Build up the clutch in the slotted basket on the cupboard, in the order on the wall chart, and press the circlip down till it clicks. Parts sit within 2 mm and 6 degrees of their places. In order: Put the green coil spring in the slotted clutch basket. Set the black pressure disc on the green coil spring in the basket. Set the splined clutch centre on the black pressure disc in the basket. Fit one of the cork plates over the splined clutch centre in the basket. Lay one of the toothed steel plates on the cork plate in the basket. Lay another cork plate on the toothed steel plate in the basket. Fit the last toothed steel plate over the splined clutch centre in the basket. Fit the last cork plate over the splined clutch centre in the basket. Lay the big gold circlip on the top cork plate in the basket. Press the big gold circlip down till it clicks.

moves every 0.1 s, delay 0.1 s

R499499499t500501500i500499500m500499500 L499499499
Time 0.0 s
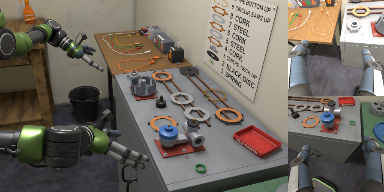C530 R489623401573555540551494414126t500425646i512574647m488574647e373571357 L443623554569559543539520410126t500575645i512426647m488426647e380572463

R502491499500500499500t500509500i500491500m500491500 L493505501499498501500
R506477498499499497500t500512500i500488500m500488500 L483514503498496503500
R515458492495498490500t500511500i500489500m500489500 L467528505495492506500
R524441484489496481500t500510499i500490499m500490499 L452540505492489509500
R531433475482495473500t500511500i500489500m500489500 L441549502490487511500
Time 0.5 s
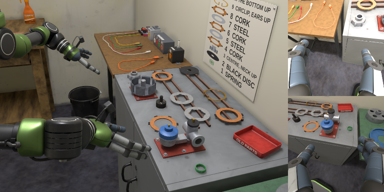C530 R493611399578549539552485416105t500438646i512560647m488560647e374571358 L434631555562565545545518412126t500575645i512426647m488426647e380572463

R533431469477495467500t500511500i500489500m500489500 L436552497489486512500
R531435465473495465500t500512500i500488500m500488500 L435552490488486511500
R527440464471494465500t500511500i500489500m500489500 L435551483487486511500
R522445464469493466500t500511500i500489500m500489500 L440548478487486510500
R518450464467493468500t500511500i500488500m500488500 L446543475488487510500
